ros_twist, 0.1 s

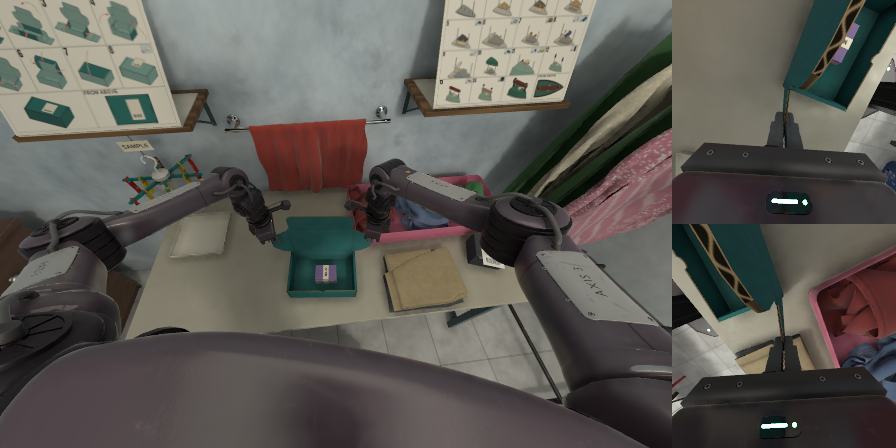R 545 -37 193, -1 0 -100, 100 -8 0, 2. L 487 291 188, 5 -12 -99, -89 -45 1, 2. Base. Head 10 55. Camera 129 15 860, 56 10 -82, 17 -99 0

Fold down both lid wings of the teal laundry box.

right_twist: {linear: {x: -0.079, y: 0.017, z: 0.000}, angular: {x: 0.14, y: -0.05, z: -1.23}}
right_gripper: {position: 0.000}
left_twist: {linear: {x: -0.049, y: -0.037, z: 0.002}, angular: {x: 0.03, y: -0.05, z: 1.17}}
left_gripper: {position: 0.000}
cmd_vel: {linear: {x: 0.000, y: 0.000}, angular: {z: 0.00}}
head: {pan: 0.00, tilt: 0.00}
